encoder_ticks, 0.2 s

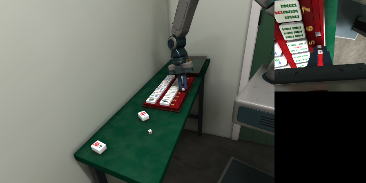R joints -3 41 -3 118 15 35 60, 450 29 44, -22 11 -97, -94 -30 17, 11. Torso joints 540. Camera 52 693 421, 68 -59 -44, -70 -70 -14
2018,2513,2019,3391,2215,2442,2735,11,540

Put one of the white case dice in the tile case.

2020,2523,2021,3389,2217,2432,2732,7,540
